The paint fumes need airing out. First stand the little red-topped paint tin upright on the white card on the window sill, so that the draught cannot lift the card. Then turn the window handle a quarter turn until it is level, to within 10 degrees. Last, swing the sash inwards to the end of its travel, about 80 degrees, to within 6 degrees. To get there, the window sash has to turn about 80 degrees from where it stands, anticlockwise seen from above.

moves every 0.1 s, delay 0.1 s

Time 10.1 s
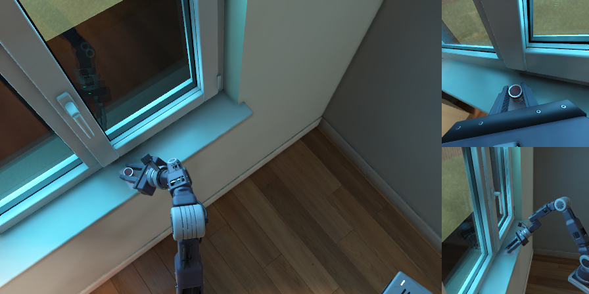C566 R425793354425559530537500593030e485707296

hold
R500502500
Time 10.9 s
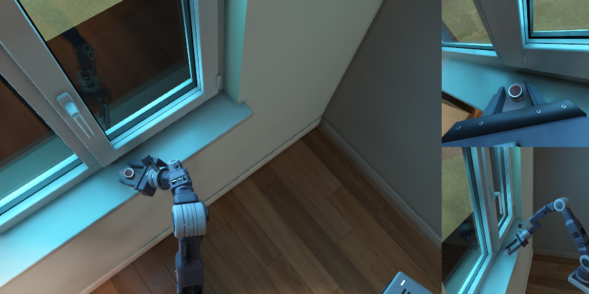C566 R425795354425559530537500593050e485708296

R509487497
R514476495500501500500
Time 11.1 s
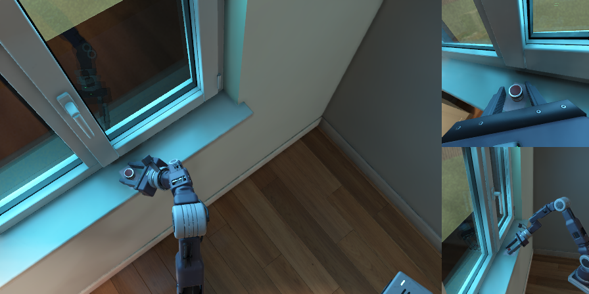C566 R427792353425559530537500593050e486706294

R516466493499502500500
R515456492499504499500
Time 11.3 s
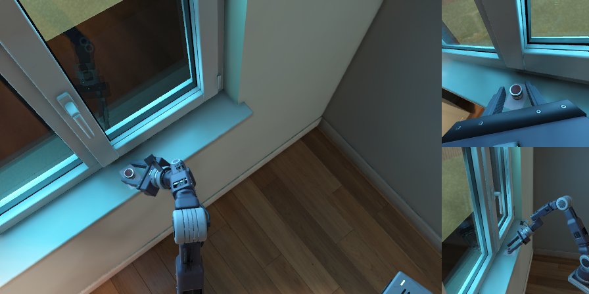C566 R430786352426560531538500592050e486703289

R512449492499507498500
R507444492499509498500
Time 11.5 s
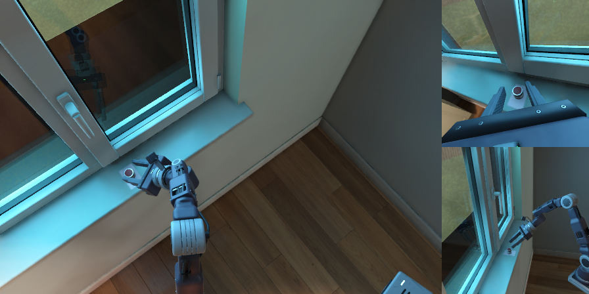C566 R433777350428561533542500591050e485697281

R502441491499509498500
R499442491499508499500
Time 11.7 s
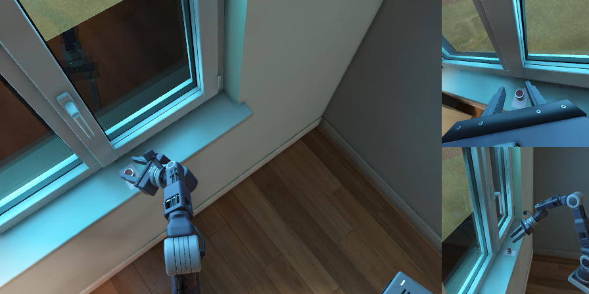C566 R433766349431562537548500588050e483693271

R497441491499508499500
R496441492499508499500
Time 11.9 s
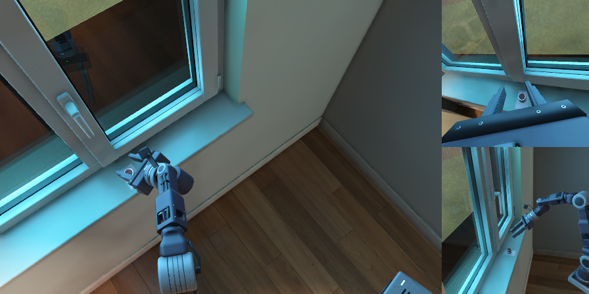C566 R433754347434563540552501585050e481690263

R496441493499508499500
R496441495499507499500
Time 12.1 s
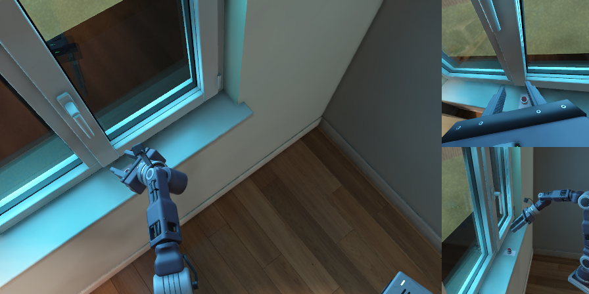C566 R432743345437564543557501582050e481689256

R495441497500507499500
R495442498500506499500
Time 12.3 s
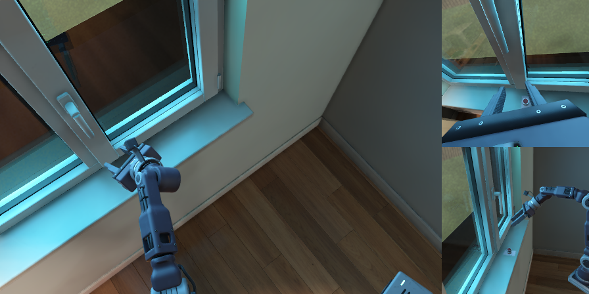C566 R432731344440565546561500579050e481688253

R495441499500505499500
R496445501499504500500
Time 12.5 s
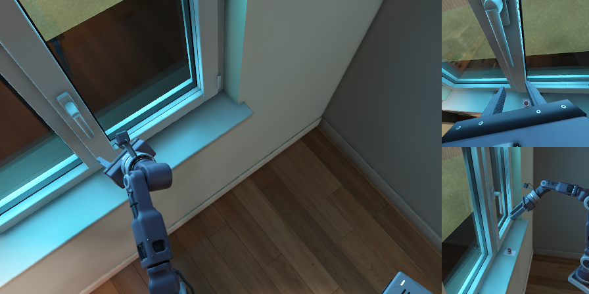C566 R431720344442566548564500577050e480688252

R495451502500502500500
R496462503500501500500
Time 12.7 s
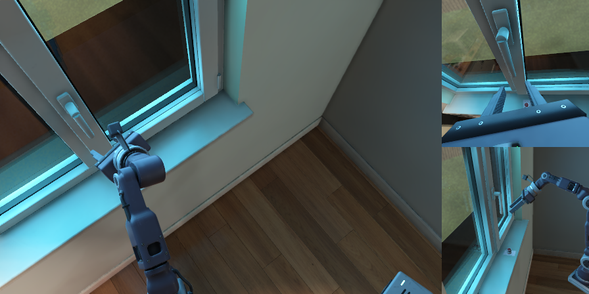C566 R430710344443566549566500576050e479689255

R497475503
R498488502
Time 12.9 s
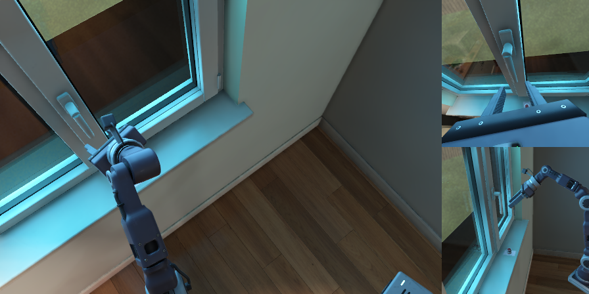C566 R430704345444567549566500575050e478689258

R499496501
hold
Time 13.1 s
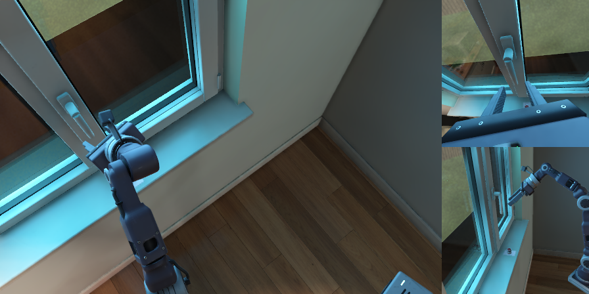C566 R430703345444567549566500575050e478689259

hold
hold
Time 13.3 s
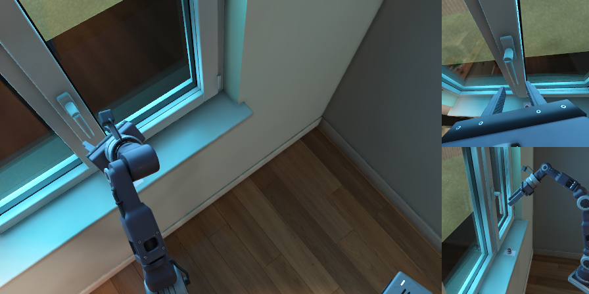C566 R430703345444566549566500575050e478689259

R495504504
R490510508499499499500
R483520514498498498500
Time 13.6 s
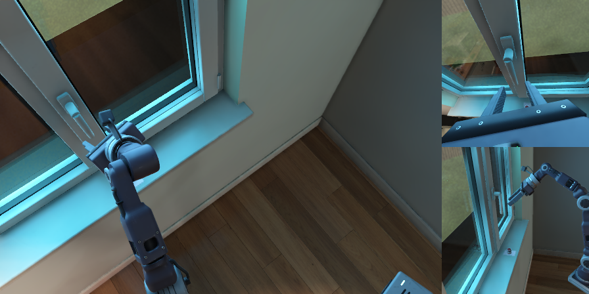C566 R429704346444566549566500576050e477690261

R479526517498497497500
R478526517498498498500
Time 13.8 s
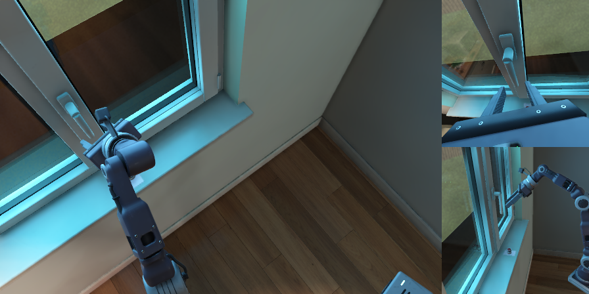C566 R425708349444568547564500577050e475691265

R480523515499499499486
R485518512
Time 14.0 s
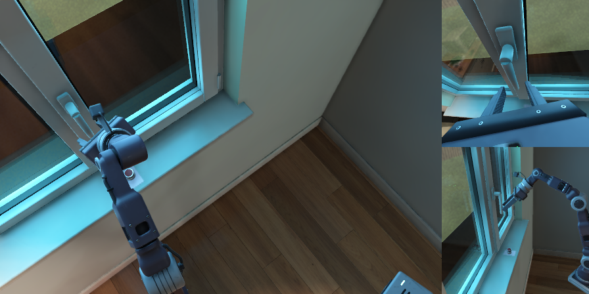C566 R421713352444570545563500577050e473692268

R489513509
R495507505
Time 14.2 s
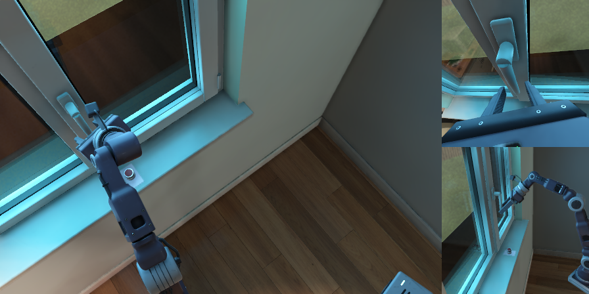C566 R418716354444570545563500578036e472693269

hold
hold
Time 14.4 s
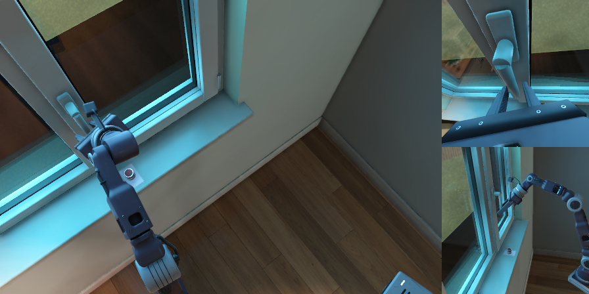C566 R417718355444570545563500577036e472693269

R500500500500500500464
hold
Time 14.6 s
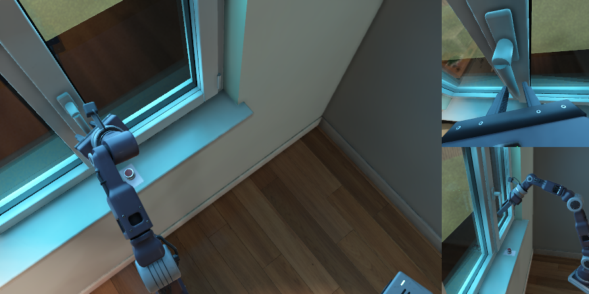C566 R417718355444570545563500577026e472693269

hold
hold
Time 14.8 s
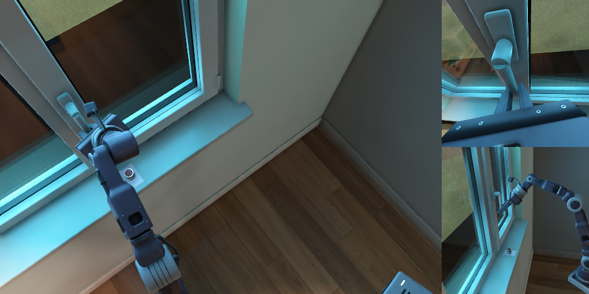C566 R418718355444570546563500577016e472693269

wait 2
R503500502503500497500
R507500505506500493500
R512499509510500487500
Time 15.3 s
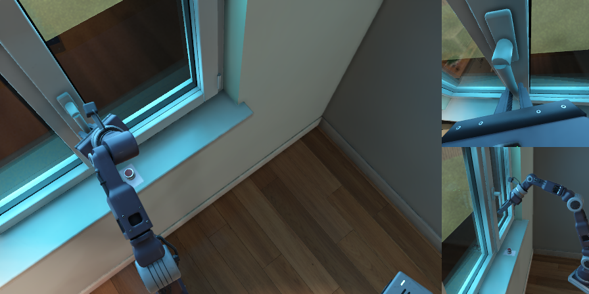C566 R418718355445570546563499578016e472693269

R518498514514500481500
R520496515516500479500
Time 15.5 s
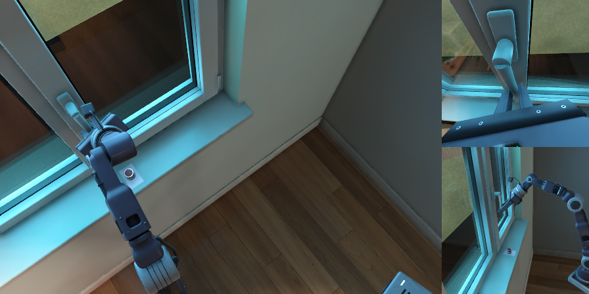C566 R420717357451571551562488577016e471693268

R520494516517500478500
R520492516517500478500
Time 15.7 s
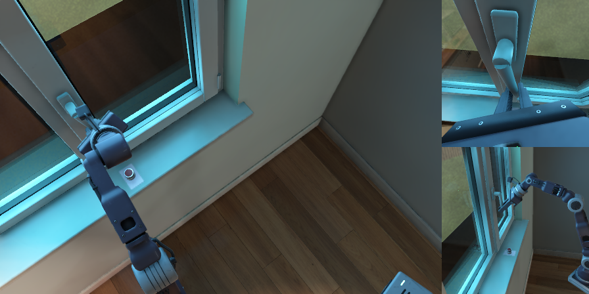C566 R423717359459572557560474576016e471692267

R519490515517500478500
R519488515517500479500
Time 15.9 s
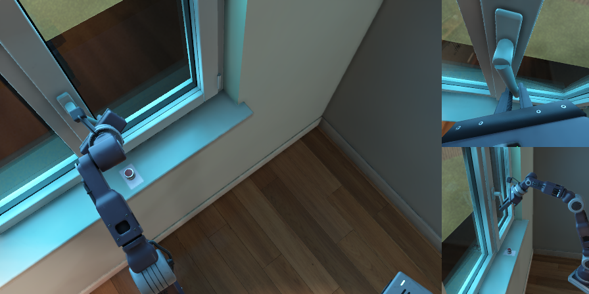C566 R426716362468571563556461573016e470692266

R518487514517500479500
R517485514518500479500
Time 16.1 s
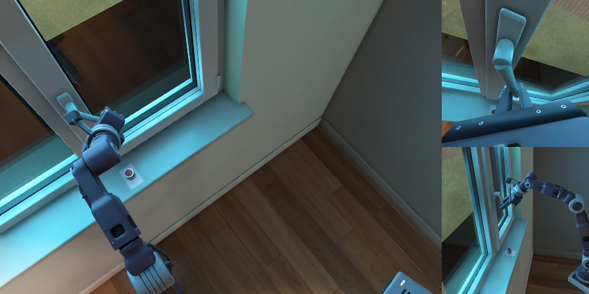C566 R429714364475568569551449569016e469692265

R517483513518500479500
R516481513518500478500
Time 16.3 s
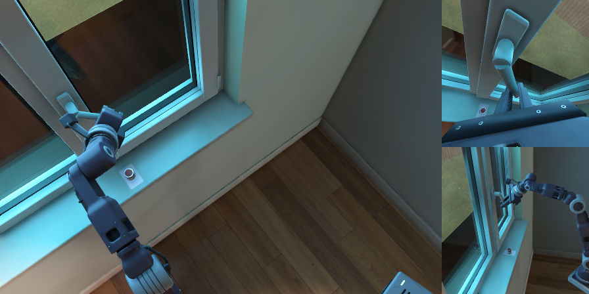C566 R432712366483564574545438564016e469692263

R515480512518500478500
R513479511518500479500
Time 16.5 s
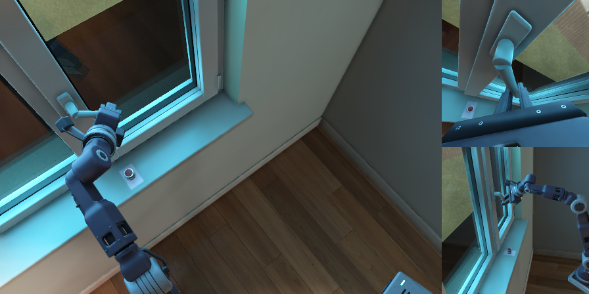C566 R434709368490559580537427558016e468691262

R512478510518500479500
R510477509518500479500
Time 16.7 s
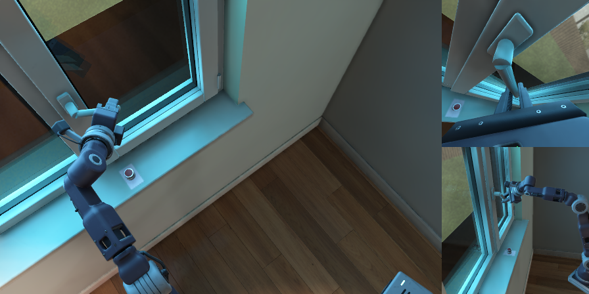C566 R436706369497553585528419551016e468691260

R509476508518499479500
R507475506517499479500
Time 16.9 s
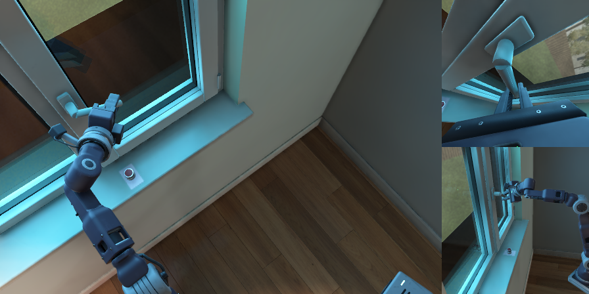C566 R438702371503545589518412543017e468691259

R506475505517499479500
R504475504517499479500
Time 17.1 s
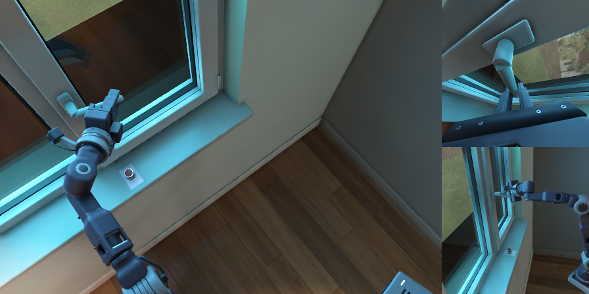C566 R439698372508536593507407535017e468690258

R503475503516499480500
R501478502514499482500
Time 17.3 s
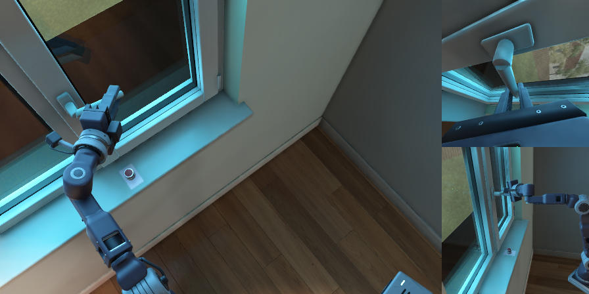C566 R440695372511526596496404527017e468690257

R500482501512499486500
R499486500508499491500
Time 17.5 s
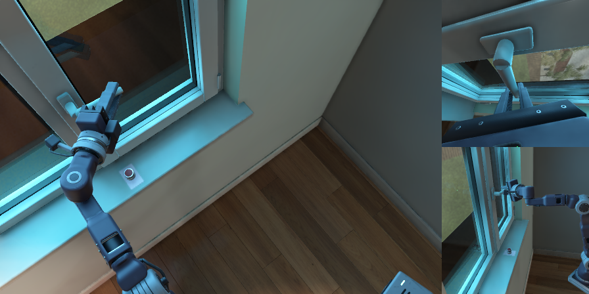C566 R440692372513520597489403521017e468690257

hold
R499493499504499496500
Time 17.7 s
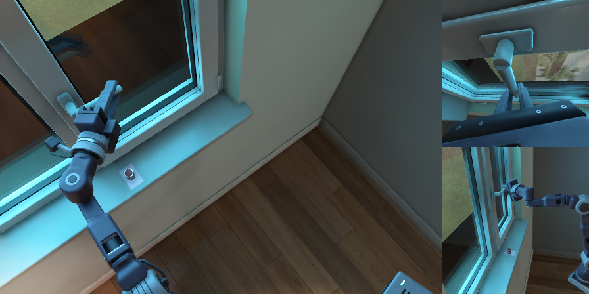C566 R440691372514517598486403519017e469690257

hold
hold
hold
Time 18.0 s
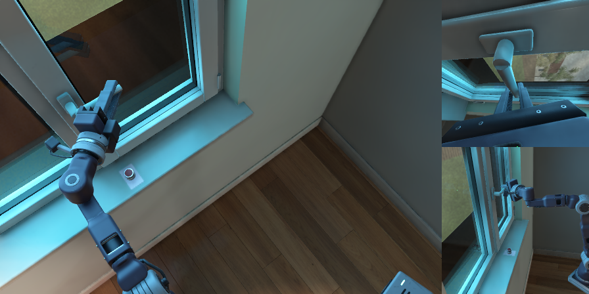C566 R440691372514517598485403519017e469690257

R502494496503497498500
R507494491503495498500
R514494485503491498500
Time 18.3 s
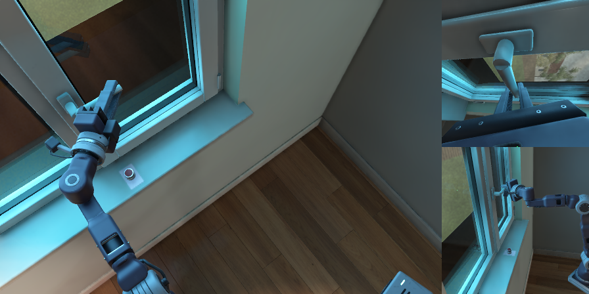C566 R441691372513516598485403518017e471689255

R521495479502489498500
R528495475502486498500
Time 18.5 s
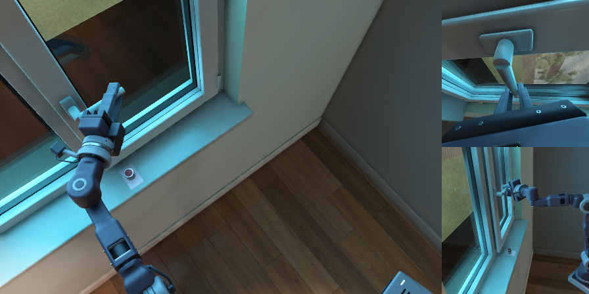C566 R444690369506516599484403517017e477688249

R534495473502485498500
R537495473502486498500e542502461
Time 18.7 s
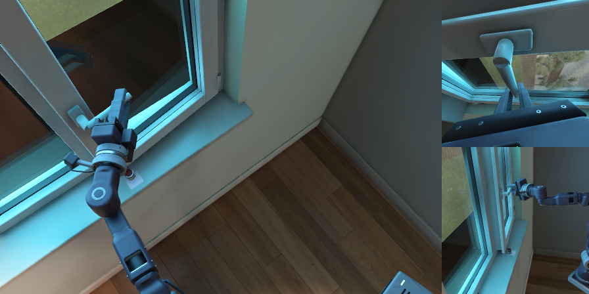C566 R449690364496516599482403515017e485687241

R540495475502486498500e538505465
R540495478503487498500e534507471
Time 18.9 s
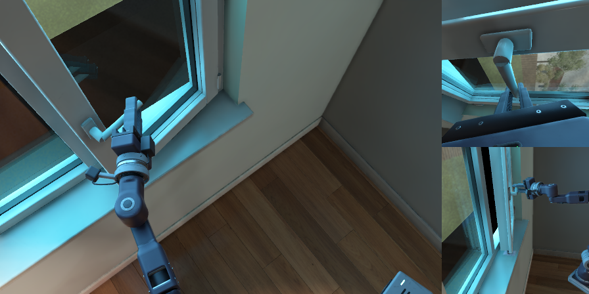C566 R456690358485516598481403513016e493688234

R541495480502487498500e527507475
R542495483502487498500
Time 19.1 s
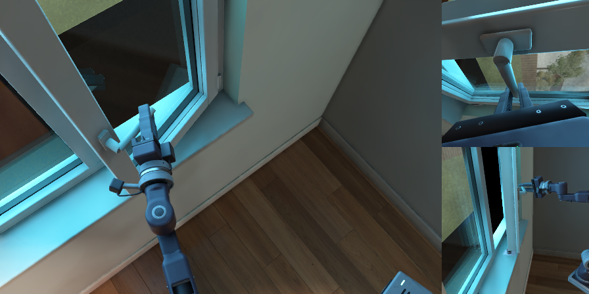C566 R464690354474515595481402510017e498690228

R543495486502487497500
R540495489503489498500
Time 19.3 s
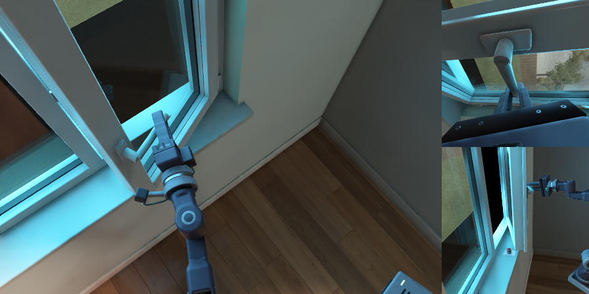C566 R472690350464516592479403509016e500690226

R534495493503491498500e511501505
R524495496503494499500e507500507
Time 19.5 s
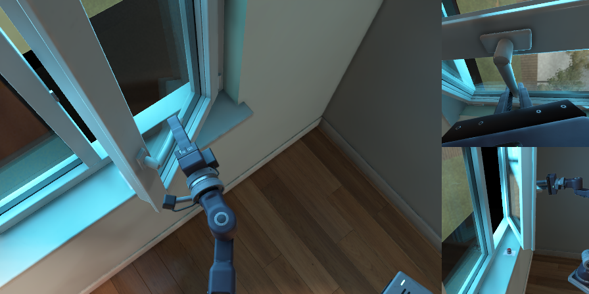C566 R480690348455516588478403506016e502690227

R517495499503496499500
R509495500
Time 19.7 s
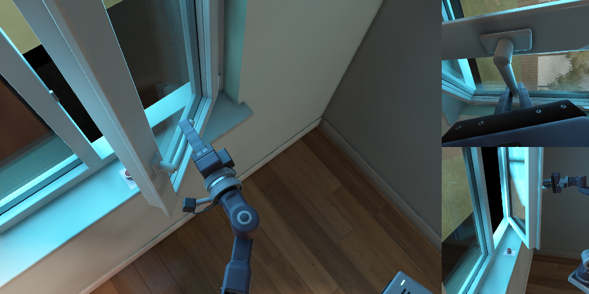C566 R484690346451516585478403505016e502690229

hold
hold
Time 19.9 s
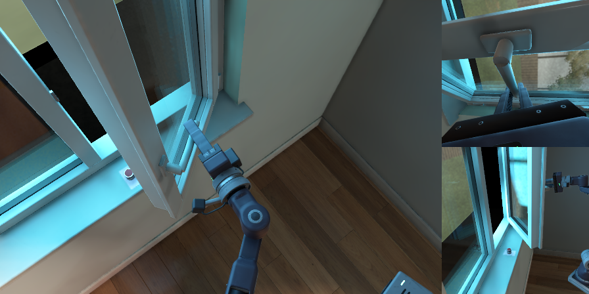C566 R486690346449516585478403505016e502690229

R500498502503502499527
R501498502
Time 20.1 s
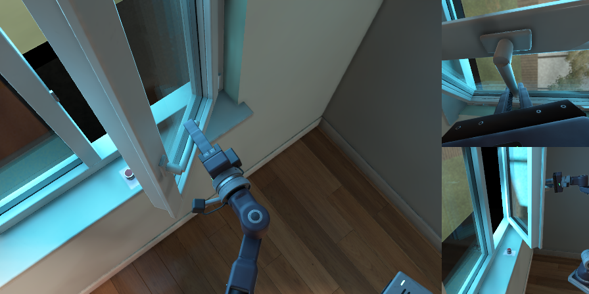C566 R486690346450516585478403505016e502690229

hold
hold
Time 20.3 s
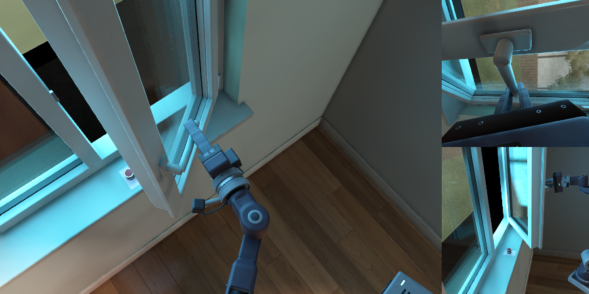C566 R486690346450515585478403504033e502690229

hold
hold
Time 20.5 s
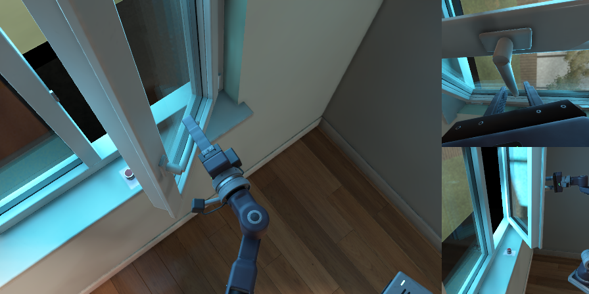C566 R486690347451515586477403503043e503690229

R501500500
R504499494
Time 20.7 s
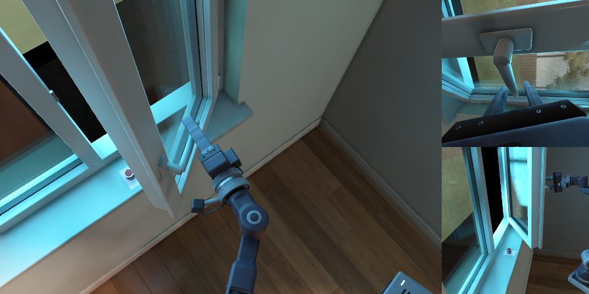C566 R486690347451514586477403503043e503690229

R508498486
R514497473
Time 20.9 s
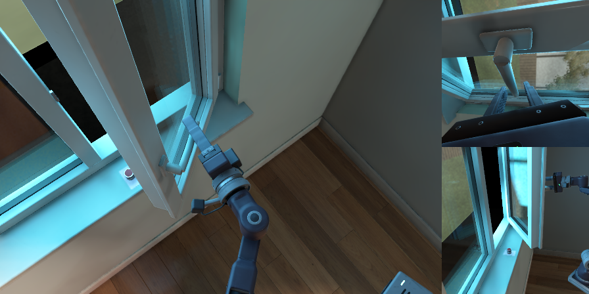C566 R487689345451514586477403503043e503691227

R518498462
R520500452499502500500
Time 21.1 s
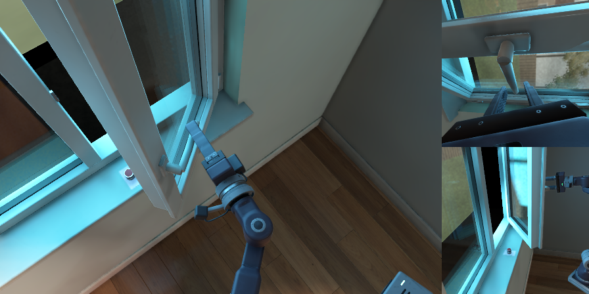C566 R490689340451514586477403503043e505693220

R516504446496504500493
R505508443493507500500
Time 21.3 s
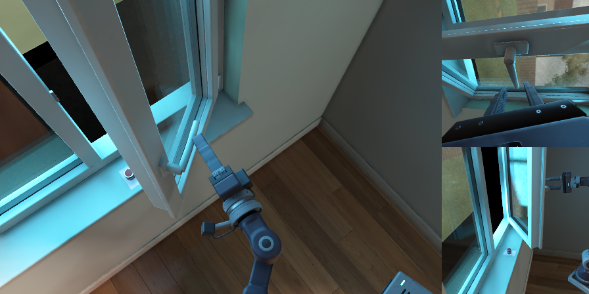C566 R493689330453514587477403504043e505696211

R492513446490511500470
R475516454489513499500
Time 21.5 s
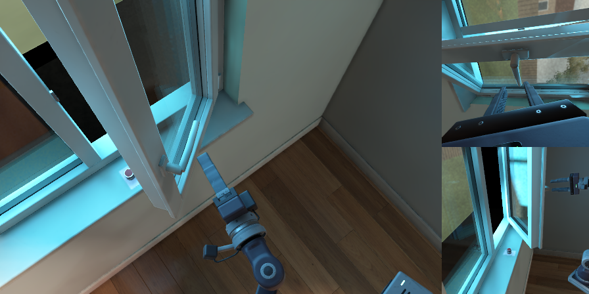C566 R494691319458518589478403509037e498699201

R462518463488514499474e446515465
R452518476488513499500
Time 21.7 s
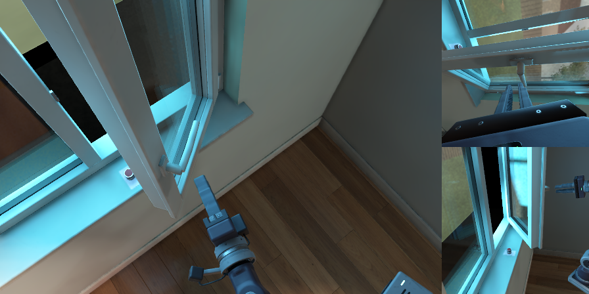C566 R489694310466525591479404518003e488702193

R447518488489512500500
R444518499490511500500
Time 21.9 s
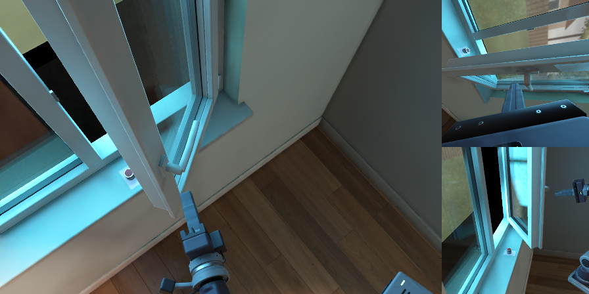C566 R479697306475531592480406527000e477704191

R444517507491510500500
R445515515491510500500
